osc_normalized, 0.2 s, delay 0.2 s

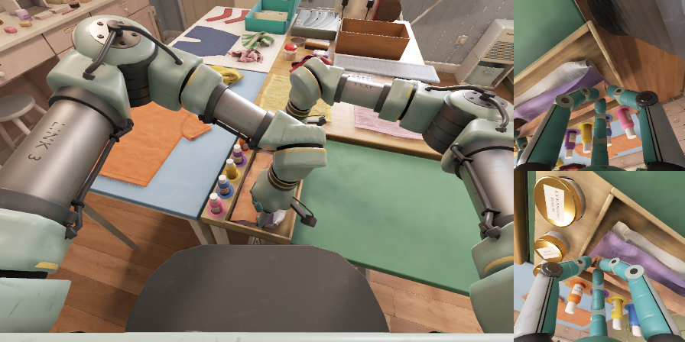R 573 -68 66, 10 21 -97, -95 30 -3, 11, tips 0 -21 147, 9 4 146, -8 3 146. L 357 -15 73, 6 22 -97, -96 29 0, 10, tips 0 21 147, 9 -4 147, -8 -3 146. Base. Head 0 52. Camera 102 -1 553, 62 0 -79, 0 -100 0

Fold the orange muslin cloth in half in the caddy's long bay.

[-0.013, -0.031, -0.020, -0.005, 0.007, 0.000, 1.00, 0.000, 0.000, 0.000, 0.000, 0.000, 0.000, 0.000, 0.000, 0.000, -0.011, -0.030, -0.036, -0.003, 0.002, -0.001, 1.00, 0.000, 0.000, 0.000, 0.000, 0.000, 0.000, 0.000, 0.000, 0.000, 0.000, 0.000, 0.000, 0.000, 0.000]
